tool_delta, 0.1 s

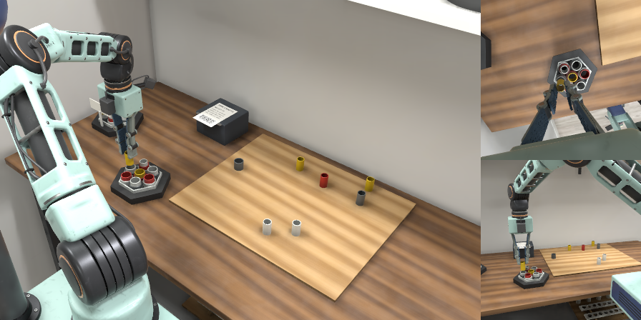R -286 798 1108, 0 100 0, 77 0 -63, 20. Base. Camera 907, 1 60 80, 100 -1 0

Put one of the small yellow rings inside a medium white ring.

R500500505500500500495 B500500500
